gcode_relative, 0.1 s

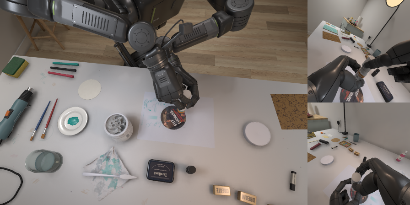R 556 -239 917, 23 41 -88, 87 -49 0, 22, tips 15 25 124, 24 62 126, 6 61 126, -10 43 56, -22 42 51. L 556 -234 851, 62 -69 -38, -74 -67 0, 21, tips 15 -29 124, 23 -64 125, 6 -66 125, -10 -43 56, -22 -42 51. Camera 689 -434 1381, -35 21 -91, 59 80 -4

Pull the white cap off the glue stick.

T1 G91 G1 X-0.5 Y-0.8 Z3.2 A0.0 B0.0 C0.0 S6.9
T1 M100 (thumb) 0.0 -1.5 0.5
T2 G91 G1 X1.8 Y0.4 Z-3.1 A0.0 B0.0 C0.0 S6.7
T2 M100 (thumb) -0.5 1.5 0.5
